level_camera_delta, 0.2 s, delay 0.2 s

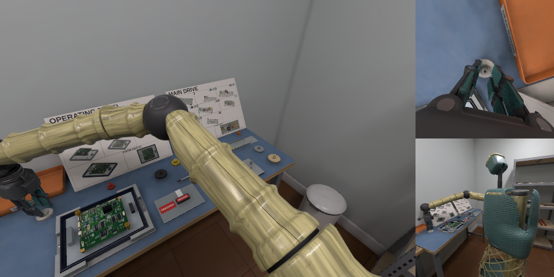R -575 557 381, 0 100 0, 13 0 99, 24. Base. Head -20 35. Camera 606, 0 58 81, 100 0 0

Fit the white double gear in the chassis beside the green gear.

R499514500 B500500500
